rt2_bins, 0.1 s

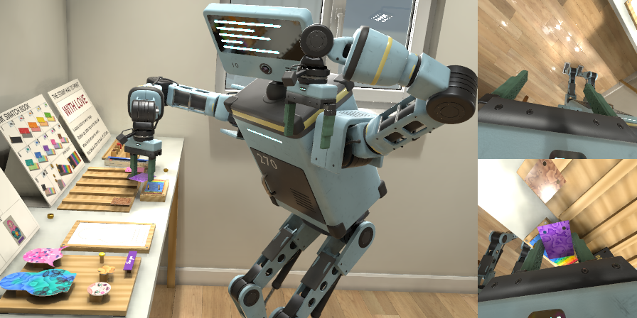R 449 -263 873, 0 0 -100, 50 -86 0, 53. L 327 338 1134, 0 0 -100, 0 -100 0, 110. Base. Camera 1059 1113 1378, -56 -78 -28, -82 56 7

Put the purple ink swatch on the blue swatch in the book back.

0 121 130 126 128 128 156 141 128 128 128 128 128 128 0 128 128 128
